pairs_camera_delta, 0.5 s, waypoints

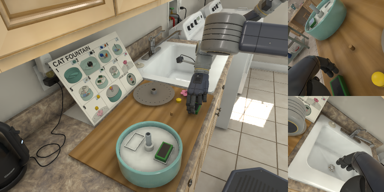R 415 -240 806, 6 81 58, -77 -33 55, 96, tips 15 -12 123, 21 106 124, 4 106 125, -13 107 122, -28 104 102. L 217 39 773, 17 84 52, 48 -53 70, 68, tips 15 -6 125, 24 -89 126, 6 -89 125, -10 -40 66, -21 -39 60. Base. Camera 1441, -6 -81 -58

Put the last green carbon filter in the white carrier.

R: position x=+0 y=+0 z=+0 | L: position x=+0 y=+3 z=+2 grip=-28 thumb thumb_x=+1 thumb_y=-25 thumb_z=-2 index index_x=-1 index_y=+14 index_z=-1 middle middle_x=+0 middle_y=+15 middle_z=-2 ring ring_x=+0 ring_y=+0 ring_z=-3 little little_x=+0 little_y=+0 little_z=-2 | base forward=+0 left=+0 turn_left=+0.0
